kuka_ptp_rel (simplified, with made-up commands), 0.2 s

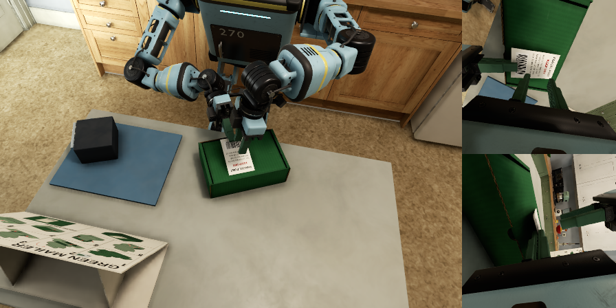R joints 74 21 -67 114 -4 -57 147, 565 44 993, 84 50 -21, 18 12 98, 0. L joints 127 18 -92 68 100 -85 -13, 619 79 1046, 10 -14 -98, 89 45 3, 36. Torso joints 421. Base. Camera 1141 138 1714, -58 -9 -81, -21 98 3

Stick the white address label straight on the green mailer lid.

R: PTP_REL {A1 -1.51, A2 0.22, A3 -0.15, A4 -0.27, A5 -1.53, A6 1.01, A7 0.27}
R: GRIP(0.1)
L: PTP_REL {A1 -1.61, A2 0.61, A3 -0.33, A4 0.36, A5 -1.08, A6 1.31, A7 -0.42}
